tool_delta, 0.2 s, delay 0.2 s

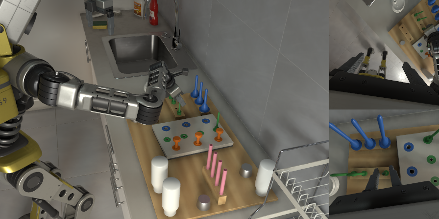R 91 857 1252, 47 86 22, 43 0 -90, 28. L -238 553 1311, 0 100 0, 77 0 -64, 110. Base. Camera 949, 1 58 81, 100 -2 0

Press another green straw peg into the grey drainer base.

R501500499500500500472 L500500500 B500500500
